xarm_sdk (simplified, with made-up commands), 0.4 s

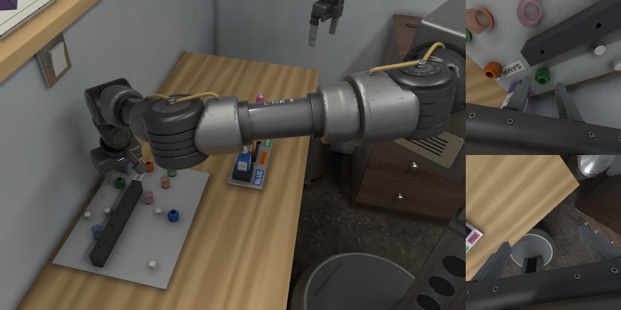R 541 -265 204, 0 0 -100, 0 -100 0, 110. L 628 499 55, 25 -5 -97, 18 98 0, 41. Base. Camera -69 847 815, 48 -55 -68, -73 -68 3
right.set_servo_cartesian([540.8, -265.1, 203.8, 180.0, 0.0, 0.0])
right.set_gripper_position(850)
left.set_servo_cartesian([628.5, 498.9, 55.5, -180.0, 14.8, 169.7])
left.set_gripper_position(316)
base.move(0.0, 0.0, 0.0)

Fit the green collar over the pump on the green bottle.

right.set_servo_cartesian([541.1, -265.4, 203.6, 180.0, 0.0, 0.0])
left.set_servo_cartesian([634.5, 497.3, 24.3, -180.0, 14.7, 169.6])
base.move(0.1, 0.0, 0.0)
